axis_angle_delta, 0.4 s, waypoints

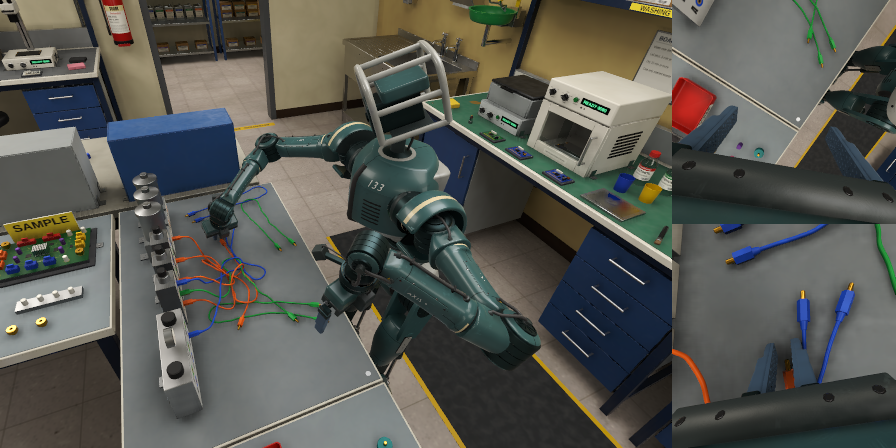R 499 -363 16, 8 -50 -86, -98 -18 1, 18. L 332 316 292, 9 -24 -97, -93 -36 1, 110. Base. Camera 573 781 940, -34 -71 -62, -91 41 3

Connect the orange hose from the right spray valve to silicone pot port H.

right position: -0.1 0.5 0.0; rotation: 0.69 -0.72 -0.09 0.1; gripper: 2.1
left position: 0.0 0.0 0.0
base: 0.0 0.0 0.0
